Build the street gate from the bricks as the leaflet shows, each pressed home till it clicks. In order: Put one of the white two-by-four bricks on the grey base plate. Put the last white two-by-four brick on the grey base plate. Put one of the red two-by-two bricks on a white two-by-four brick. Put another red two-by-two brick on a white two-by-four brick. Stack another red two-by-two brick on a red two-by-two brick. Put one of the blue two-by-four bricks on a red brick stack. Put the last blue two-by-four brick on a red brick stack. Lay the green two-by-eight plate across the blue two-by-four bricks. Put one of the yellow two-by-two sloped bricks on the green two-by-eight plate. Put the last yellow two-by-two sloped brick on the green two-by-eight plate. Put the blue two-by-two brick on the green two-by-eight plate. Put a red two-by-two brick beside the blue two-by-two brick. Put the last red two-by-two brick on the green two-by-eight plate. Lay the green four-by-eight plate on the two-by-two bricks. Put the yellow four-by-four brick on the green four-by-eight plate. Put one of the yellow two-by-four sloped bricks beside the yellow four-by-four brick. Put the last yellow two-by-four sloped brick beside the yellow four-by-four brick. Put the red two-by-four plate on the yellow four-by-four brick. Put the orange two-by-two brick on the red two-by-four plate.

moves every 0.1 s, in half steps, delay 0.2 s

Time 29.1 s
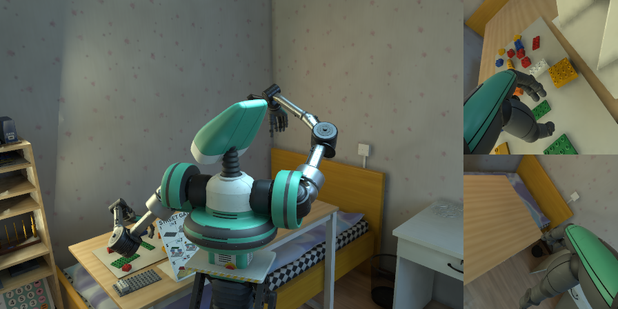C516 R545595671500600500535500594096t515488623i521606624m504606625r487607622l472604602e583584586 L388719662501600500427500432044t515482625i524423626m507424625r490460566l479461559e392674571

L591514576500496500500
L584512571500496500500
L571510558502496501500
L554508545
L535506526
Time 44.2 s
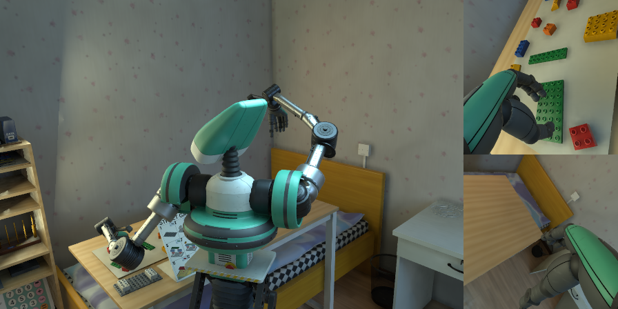C516 R545595671500600500535500594096t515488623i521606624m504606625r487607622l472604602e583584586 L357726645500600501498501400044t515483624i524424626m506424625r490459566l479461560e398673550

L446496562498460503500
L446498562499460502500
L449498562499458502500
L446498562499458502500
L446498562499458502500
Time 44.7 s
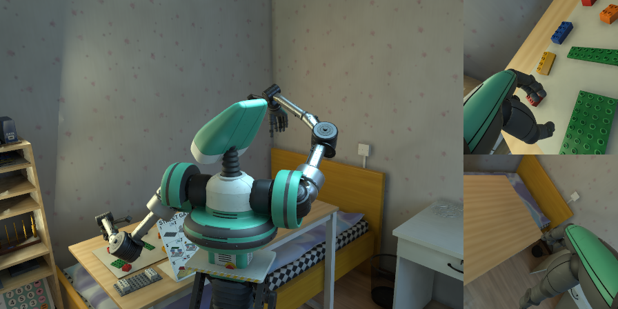C516 R545595671500600500535500594096t515488623i521606624m504606625r487607622l472604602e583584586 L345726658500600500529500404044t515483624i524424626m506424625r490459566l479461560e393674565

L446498562499458502500
L452500557499462502500
L460498550499468502500
L473500532499478502500
L486498515
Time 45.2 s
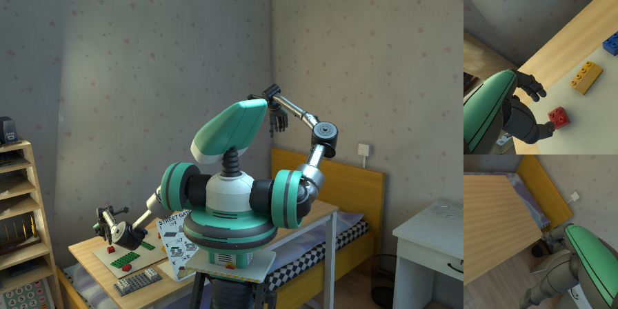C516 R545595671500600500535500594096t515488623i521606624m504606625r487607622l472604602e583584586 L331725673501600499560499420044t515483624i524424626m506424625r490459566l479461560e391671584

hold
hold
hold
hold
hold
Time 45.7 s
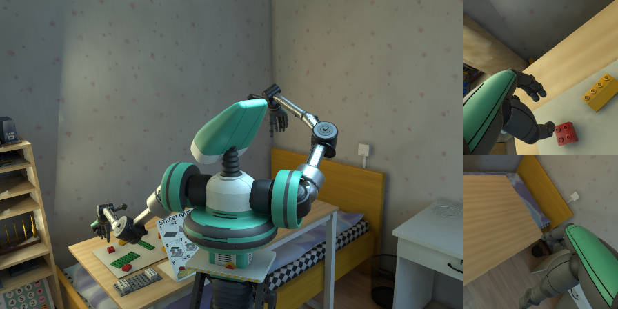C516 R545595671500600500535500594096t515488623i521606624m504606625r487607622l472604602e583584586 L328725675500600499565499424044t515483624i524424626m506424625r490459566l479461560e390671587

hold
L500502500
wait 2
L502498501
hold
L502498497500498500500i500501500
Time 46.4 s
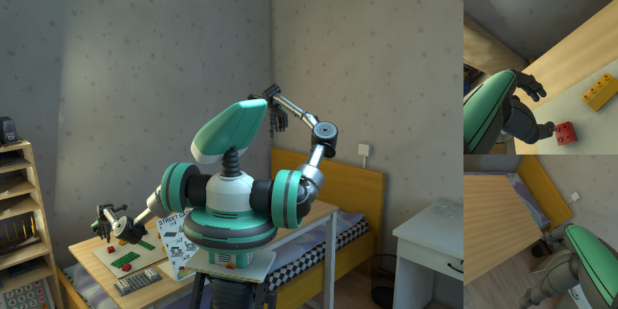C516 R545595671500600500535500594096t515488623i521606624m504606625r487607622l472604602e583584586 L328726675500600499565499424044t515483624i524424626m506424625r490459566l479461560e391671587

L513498482500494500500t500496500i500503500m500502500l500500499
L525496464500488500500t500499500i500501500m500501500l500499500
L540494443500482500500l500499500
L552490427500476500500l500500501
L560490413500472500500l500501500
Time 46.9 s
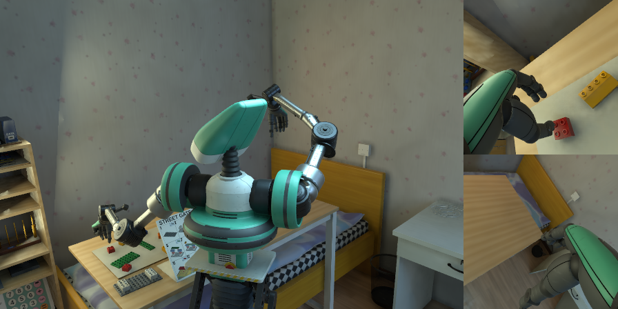C516 R545595672500600500535500594096t515488623i521606624m504606625r487607622l472604602e583584586 L332725671500600499569500428041t515481624i524426626m506425625r490459566l479461559e393675579

L565490406500468500500e544532411
L568490406498468499500
L568490406498468499500
L568496406498470499500
L567500408498470499500e554506421
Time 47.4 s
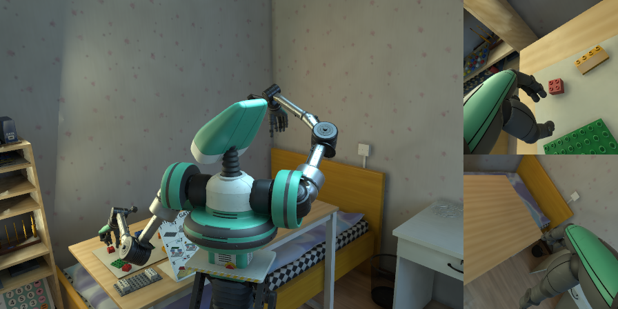C516 R545595671500600500535500594096t515488623i521606624m504606625r487607622l472604602e583584586 L350722648499600500586500449042t515481624i524425626m506425625r490459566l479461560e406683558

L565504414498470499500e531486418
L558504423500474500500e510470423
L546506439498480499500e500468437
L532504454498486499500e494470455
L519502474498492499500e492480477
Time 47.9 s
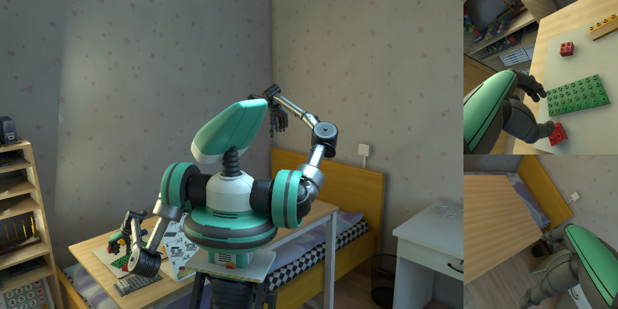C516 R546595671500600500535500594096t515488623i521606624m504606625r487607622l472604602e583584586 L366723629499600500595501470042t515481624i524425626m506425625r490459566l479461560e414680539

hold
hold
hold
L499522502i500501500e488492499
L500542503501502498500t500499500m500501500e480484497
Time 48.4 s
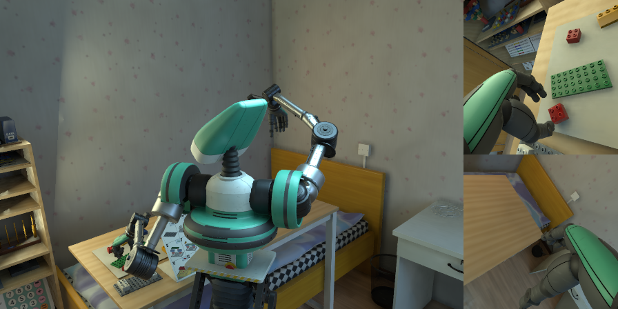C516 R545595671500600500535500594096t515488623i521606624m504606625r487607622l472604602e583584586 L368723626499600500596501474042t515481624i524425626m506425625r490459566l479461560e414677536

L502556501501504498500e484488498
L502554501e497498500
L500546500500504500500e499502504
L500532503e493496502
L500518500e492496501
